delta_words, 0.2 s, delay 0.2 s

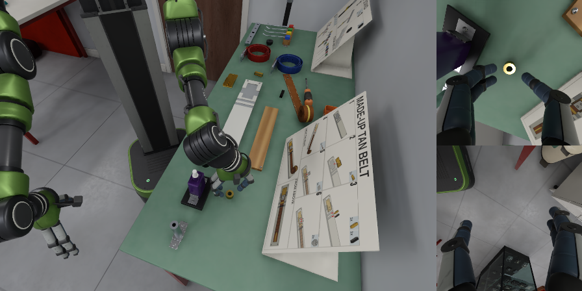R -406 601 198, 0 100 0, 33 0 -94, 126, tips 0 -75 146, 12 74 147, -12 74 147. L 31 599 303, -4 100 -1, 99 4 15, 42, tips 0 30 146, 12 -29 147, -12 -29 147. Base. Camera 1507, -1 79 61, 100 1 0

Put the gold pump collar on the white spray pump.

R right 0 tipaway 0 L down 6 away 1 ccw 1 open 1t500500500i500500500m500501500 B500500500
